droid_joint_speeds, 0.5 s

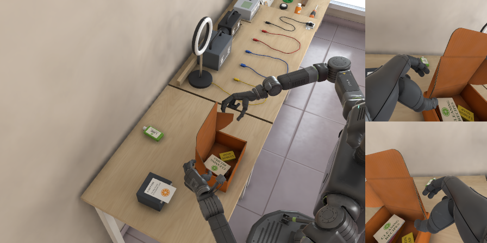R joints 82 68 -89 110 92 -13 48, 519 -162 194, 9 81 -57, 98 2 18, 57, tips 15 10 124, 24 82 126, 6 83 125, -10 40 66, -22 39 60. L joints 50 61 -48 111 79 -30 51, 519 151 194, 9 -81 -58, -98 2 -18, 58, tips 15 -10 124, 24 -82 125, 7 -84 125, -10 -40 66, -21 -39 59. Torso joints 266. Base. Camera 252 777 1347, 30 -55 -78, -88 -47 -1

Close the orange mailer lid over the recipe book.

[-0.75, -0.26, 0.98, -0.59, 1.39, -0.63, -1.83, 0.40, 0.000, 0.000, 0.000, 0.000, 0.000, 0.000, 0.000, 0.000, 0.000, 0.000, 0.000, 0.000, 0.000, 0.000, 0.000, -0.21, -0.34, 0.49, -0.60, 1.13, -0.44, -1.54, 0.40, 0.000, 0.000, 0.000, -0.001, -0.002, -0.001, 0.000, 0.000, 0.000, 0.000, 0.000, 0.000, 0.000, 0.000, 0.000, -0.002, 0.000, 0.000, 0.000]
